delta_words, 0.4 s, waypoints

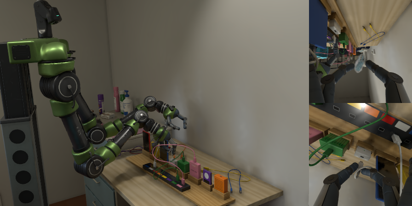R 52 628 1593, 39 89 23, -82 23 52, 52, tips 0 -13 147, 12 104 128, -12 7 141. L 115 536 1698, 42 53 -74, 90 -15 41, 66, tips 0 20 145, 12 -104 128, -12 -21 146. Base. Camera 748, -1 23 97, 100 5 0

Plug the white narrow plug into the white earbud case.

R right 0 close 15t500520490i500500500m500480489 L right 9 near 14 close 1i500501500m500500500 B500500500
